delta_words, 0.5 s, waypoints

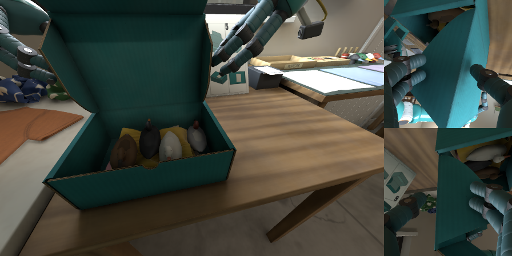R 55 47 276, -66 74 12, -10 7 -99, 56, tips 0 -37 146, 12 36 147, -12 36 147. L -198 56 235, 70 64 -30, 24 18 95, 56, tips 0 37 145, 12 -35 146, -12 -37 147. Base. Head -12 38. Camera 236, 0 61 79, 100 0 0

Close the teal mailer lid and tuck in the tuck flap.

R right 2 down 8 near 12 tipaway 0 open 1t500500500i500500500m500503500 L right 2 down 4 near 10 tipaway 7 tipleft 1 close 1t500500500i500500500m500502500 B500500500 E498496
